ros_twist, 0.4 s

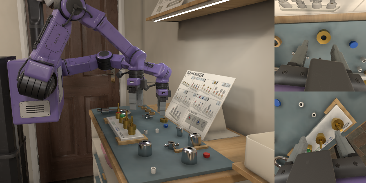R 454 -111 148, 1 0 -100, -55 -84 0, 72. L 623 50 66, -2 1 -100, -15 -99 0, 60. Base. Camera 226 -1140 395, 22 96 -17, 98 -22 -1

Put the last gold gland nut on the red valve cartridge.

right_twist: {linear: {x: 0.208, y: -0.189, z: -0.026}, angular: {x: 0.00, y: 0.01, z: 0.69}}
right_gripper: {position: 0.072}
left_twist: {linear: {x: 0.010, y: -0.005, z: -0.017}, angular: {x: 0.00, y: 0.00, z: 0.00}}
left_gripper: {position: 0.060}
cmd_vel: {linear: {x: 0.000, y: 0.000}, angular: {z: 0.000}}
